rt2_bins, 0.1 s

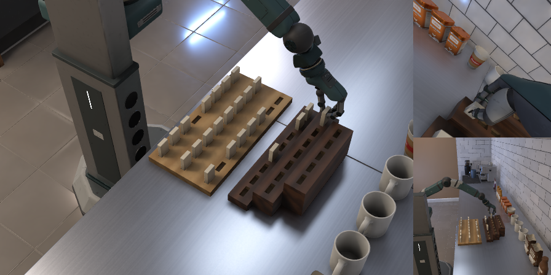R 57 -724 970, 2 3 -100, -6 -100 -3, 7, tips 15 34 124, 25 55 126, 6 56 125. Base. Camera -970 -1090 2099, 52 39 -76, 58 -81 -2

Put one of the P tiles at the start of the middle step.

0 128 128 126 128 128 128 255 127 121 131 128 131 130 128 131 130 128 128 128
